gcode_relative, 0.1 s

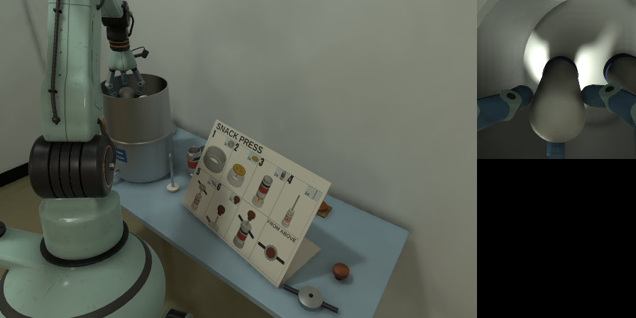R 482 193 285, 3 4 -100, -84 -54 -5, 49, tips 0 -32 146, 29 17 146, -29 16 145. Base. Camera -447 -391 727, 81 16 -56, 22 -97 4

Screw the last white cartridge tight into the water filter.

G91 G1 X-0.1 Y0.1 Z4.0 A0.0 B0.0 C7.0 S49.0
